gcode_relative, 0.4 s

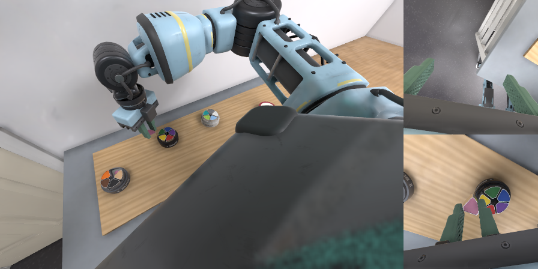R 484 -123 906, 0 0 -100, 38 -92 0, 23. L 360 318 999, -1 0 -100, 0 -100 0, 110. Base. Head -46 54. Camera 180 -52 1253, 41 -42 -81, -72 -70 0

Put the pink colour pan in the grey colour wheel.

T1 G91 G1 X-2.8 Y106.2 Z-6.0 A-0.4 B0.0 C15.6 S20.0
